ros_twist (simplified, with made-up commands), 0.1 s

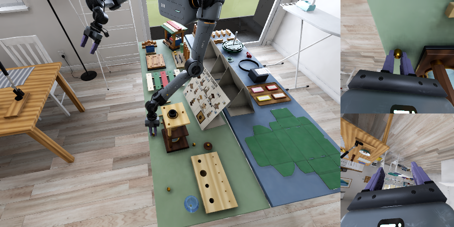R 567 -270 467, 71 -3 -71, -25 92 -29, 74. L 504 269 22, 28 32 -91, -75 66 -1, 21. Base. Camera 762 813 974, -38 -50 -78, -76 64 -3

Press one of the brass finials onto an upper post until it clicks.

right_twist: {linear: {x: 0.000, y: 0.000, z: 0.000}, angular: {x: 0.00, y: 0.00, z: 0.00}}
right_gripper: {position: 0.074}
left_twist: {linear: {x: 0.000, y: 0.000, z: 0.000}, angular: {x: 0.00, y: 0.00, z: 0.00}}
left_gripper: {position: 0.000}
cmd_vel: {linear: {x: 0.000, y: 0.000}, angular: {z: 0.00}}
